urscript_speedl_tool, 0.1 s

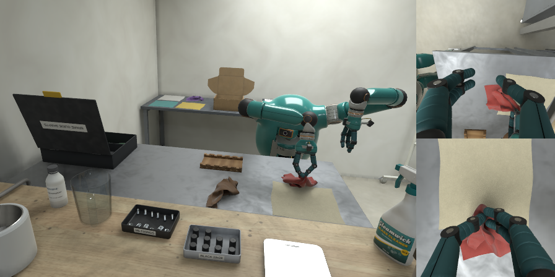R 431 540 1024, -5 94 -33, -99 0 16, 0, tips 0 -8 145, 12 4 147, -12 7 145. L 650 447 1123, 0 100 0, -16 0 -99, 37, tips 0 27 145, 12 -26 146, -12 -26 147. Base. Camera 621, 1 36 93, 100 -3 0

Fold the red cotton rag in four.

speedl(in_tool([0.060, -0.001, 0.092, 0.03, 0.18, 0.01]), a=5) # right
rq_move(255) # right
set_thumb([0.000, 0.000, 0.000]) # right
set_index([0.000, 0.000, 0.000]) # right
set_middle([0.000, 0.000, 0.000]) # right
speedl(in_tool([0.000, 0.000, 0.000, 0.00, 0.00, 0.00]), a=5) # left
rq_move(181) # left
set_thumb([0.000, 0.000, 0.000]) # left
set_index([0.000, 0.000, 0.000]) # left
set_middle([0.000, 0.000, 0.000]) # left
set_base([0.000, 0.000, 0.00])
